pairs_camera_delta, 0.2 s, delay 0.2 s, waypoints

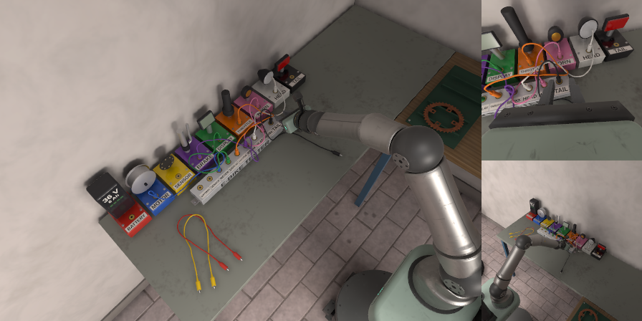R 153 -165 1235, -42 -23 88, 81 -54 24, 28. Camera 1117, -7 -50 -86

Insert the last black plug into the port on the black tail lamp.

position x=+72 y=+10 z=-63 rotation rx=-17.4 ry=+12.8 rz=-2.6
